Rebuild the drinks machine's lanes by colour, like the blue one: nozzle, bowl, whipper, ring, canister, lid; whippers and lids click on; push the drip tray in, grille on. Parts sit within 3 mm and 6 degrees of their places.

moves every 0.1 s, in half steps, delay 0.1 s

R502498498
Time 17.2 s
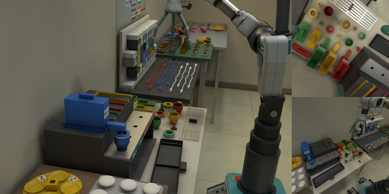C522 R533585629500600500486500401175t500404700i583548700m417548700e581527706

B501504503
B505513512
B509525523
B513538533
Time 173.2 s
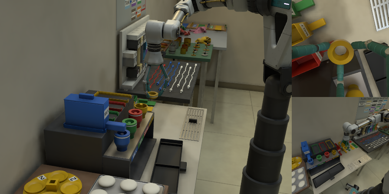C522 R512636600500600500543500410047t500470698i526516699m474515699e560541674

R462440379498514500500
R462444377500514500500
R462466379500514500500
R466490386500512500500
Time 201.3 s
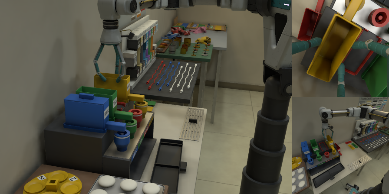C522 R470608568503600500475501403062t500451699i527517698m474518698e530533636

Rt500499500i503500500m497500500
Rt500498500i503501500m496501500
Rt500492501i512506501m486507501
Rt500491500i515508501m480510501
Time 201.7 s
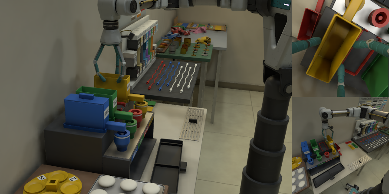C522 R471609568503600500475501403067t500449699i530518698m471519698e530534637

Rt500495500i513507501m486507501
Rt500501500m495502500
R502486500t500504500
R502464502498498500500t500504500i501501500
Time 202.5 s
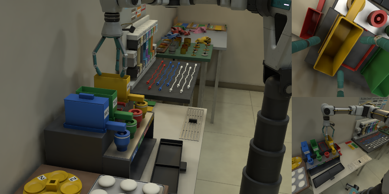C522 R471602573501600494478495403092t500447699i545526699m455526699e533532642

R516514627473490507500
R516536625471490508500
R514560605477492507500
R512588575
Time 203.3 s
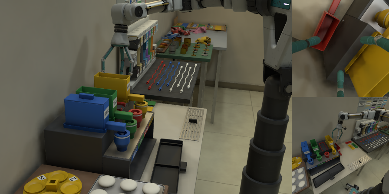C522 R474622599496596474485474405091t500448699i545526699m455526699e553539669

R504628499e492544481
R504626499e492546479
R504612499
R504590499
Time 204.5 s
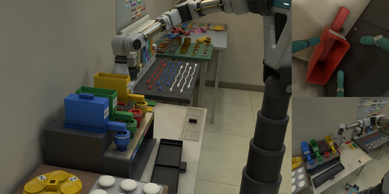C522 R474654600496597474485474405091t500448699i545526699m455526699e551551663

R504452497498500500500
R502420498
R502396500496500501500
R500380498
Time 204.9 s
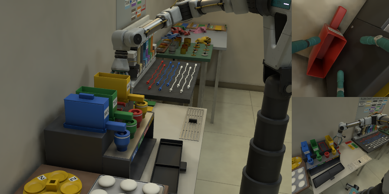C522 R474646600496596473485473405091t500448699i545526699m455526699e552549665

R496374499496500501500e508456519
R485376499496500499500e498454509
R473396499496500499500
R469464498496498499500
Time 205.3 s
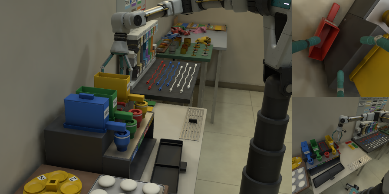C522 R472626600495596471485471406091t500448699i545526699m455526699e553542668

R473538497496498501500
R484596499496500501500
R492618500496500501500
R498622500496500501500
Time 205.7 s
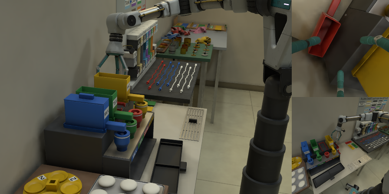C522 R468632599496595469486468406091t500448699i545526699m455526699e551543666

R502616500496500503500
R502596500496500503500e494538479
R504574499
R504542499
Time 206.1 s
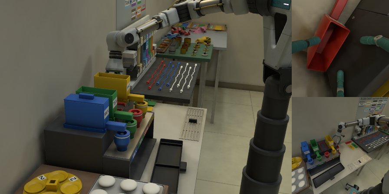C522 R467651599496594466486466407091t500448699i545526699m455526699e550551662

R504520499
hold
hold
hold
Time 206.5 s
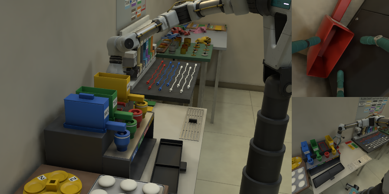C522 R467655600495594466486466407091t500448699i545526699m455526699e549553661

R502508498
R502518498
R502528498
R502530498
R500528500
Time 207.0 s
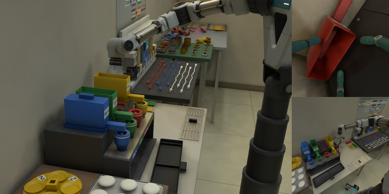C522 R467658599495594466486466407091t500448699i545526699m455526699e549555659

R502522500
R502514500
hold
hold
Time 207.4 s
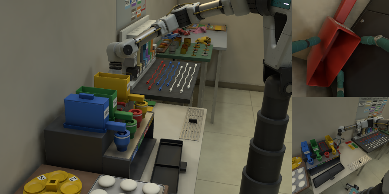C522 R467662600495594466486466407091t500448699i545526699m455526699e548557658

hold
Rt500503500i497499500m503498500
Rt500509500i493496500m507495500
Rt500512500i490494500m510494500
Rt500512500i490494500m510494500
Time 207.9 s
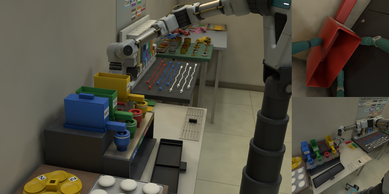C522 R467663600495594466486466407082t500453699i541524699m459524699e548557658

Rt500499500i490493500m510493500
Rt500503500i497496500m503496500
Rt500513498i488491497m512491498
Rt500524496i479486494m521486494
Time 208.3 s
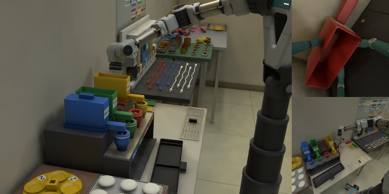C522 R467662600495594466486466407072t500453700i534521700m466521700e548557658

Rt500526495i475484493m525484493
Rt500529495i476483493m523483493
hold
hold
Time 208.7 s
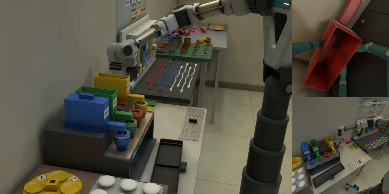C522 R467663600495594466486466407055t500456699i521520697m479520697e548557658

Ri486483495
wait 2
R505488503504504499500
R505484507510506498500
R507484513520512496500
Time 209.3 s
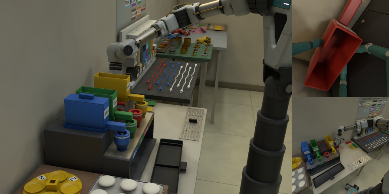C522 R467662600495595468485468407055t500456699i520520697m479520697e549556658

R507490517526514495500
R507500515522512496500
R504504509514508497500
hold
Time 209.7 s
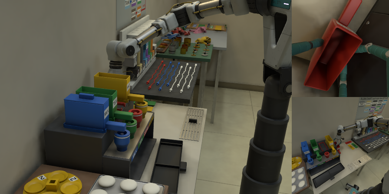C522 R468662604496598479477479405055t500456699i520520697m479520697e547555657

R504502501
hold
hold
R502496500
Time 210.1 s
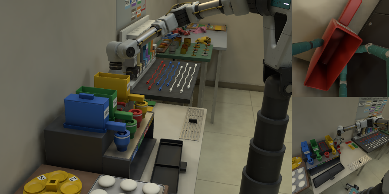C522 R468663604496598480477480405055t500456699i520520697m479520697e547555657

hold
Rt500524496i488487496m512487496
Rt500511499i503496500m498495500
Rt500496500i519505502m482505502
Rt500491500i524508502m476508502
Rt500489501i525508502m475508502
Rt500493500i513503500m486503500
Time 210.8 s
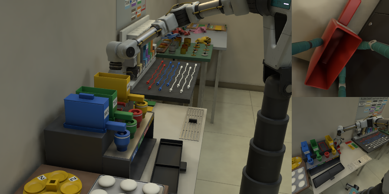C522 R468663604496598480477480405077t500452699i536525699m464524699e547555657

Rt500499500i504499500m496499500
Ri499498500m501498500
hold
Rm502500500
R500494498506500499500
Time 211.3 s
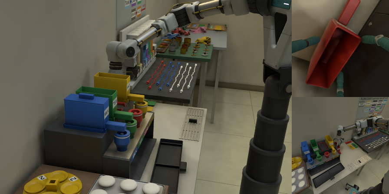C522 R468662604496598480477480405095t500446699i547527700m452527700e547555657

R491492496518500497500
R484488493526500495500
R480486490531498494500
R482486493527500495500
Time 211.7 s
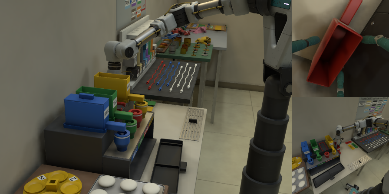C522 R466662604498599487477487404095t500446699i547527700m453527699e544555653

R491490496
hold
hold
hold
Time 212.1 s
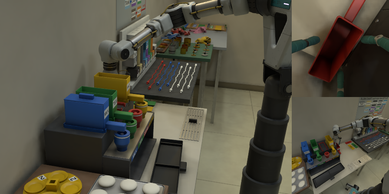C522 R464661604500600499476499403095t500446699i547527700m453527699e540555647

hold
Rt500503500i498499500m502498500
R501496496t500509500i493496500m507496500
Rt500512500i490494500m510494500
Rt500512500i490494500m510494500
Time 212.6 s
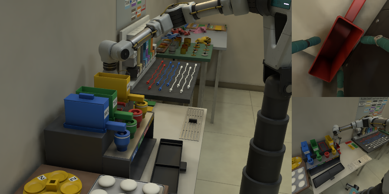C522 R464661604500600499476499403088t500450699i544526700m456525699e540555647

Rt500499500i490494500m510494500
Rt500504499i495497499m505496499
Rt500514497i487491497m513491497
R504498499t500526495i480487494m519487495
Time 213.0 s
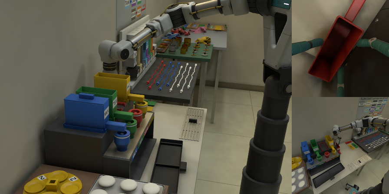C522 R464661604500600499476499403071t500454699i534520700m466520700e540555647

Rt500526495i478483494m521485494
Rt500528495i480481494m521480494
R504496499t500527495i485480495m517479494
Rt500526495i487479495m514479495
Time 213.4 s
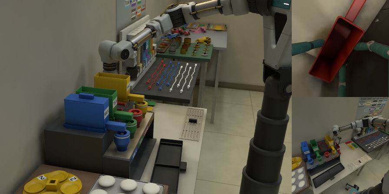C522 R464661604500600499476499403060t500458699i526520698m473521698e540555647

Ri487479495m513479495
Ri488478495m513478495
hold
Ri489478495m511478495
hold
R504484499i490479495m510478495
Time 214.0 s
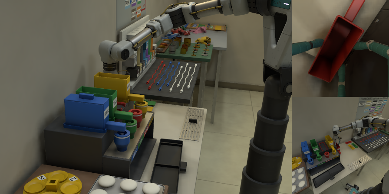C522 R464661604500600499476499403060t500456699i527518698m473519698e540555647

R504460499i491479495m509479495e498478509
R504424497i492479496
R504392497i492478496m508478496
R502368498
